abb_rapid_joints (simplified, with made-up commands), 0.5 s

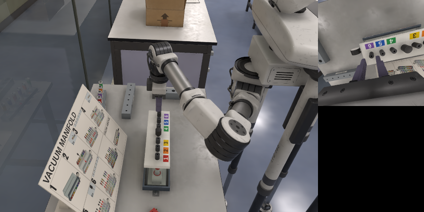R joints -71 101 67 132 66 99 115, 560 15 184, -1 0 -100, 0 100 0, 28. Torso joints 578. Base. Camera 559 793 827, 0 -77 -64, -100 -3 3
MoveAbsJ [-71.3,100.6,67.4,132.3,66.1,98.9,115.1], v10, fine, tool0;
g_MoveTo 27.6;
Set_torso [577.9];
Set_base [0.0,0.0,0.0];

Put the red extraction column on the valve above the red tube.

MoveAbsJ [-55.6,104.8,73.4,115.6,68.7,98.1,116.6], v200, fine, tool0;
Set_base [-0.2,0.0,0.0];
